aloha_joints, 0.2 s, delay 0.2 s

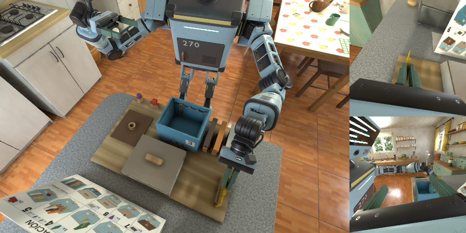R joints 64 47 7 112 -52 79 -32, 396 -253 379, 13 99 -7, 98 -11 16, 110. L joints 95 25 -60 57 48 -54 -157, 793 236 122, 76 -10 -64, -13 -99 1, 8. Torso joints 463. Base. Camera 958 111 743, -52 -17 -84, -28 96 -2
[1.658, 0.431, -1.050, 0.995, 0.840, -0.948, -2.741, 0.07, 1.109, 0.816, 0.130, 1.960, -0.911, 1.387, -0.567, 1.00, 0.463, 0.000, 0.000, 0.000]

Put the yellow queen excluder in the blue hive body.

[1.664, 0.431, -1.048, 0.996, 0.843, -0.954, -2.743, 0.00, 1.108, 0.816, 0.130, 1.960, -0.911, 1.387, -0.567, 1.00, 0.463, 0.000, 0.000, 0.000]
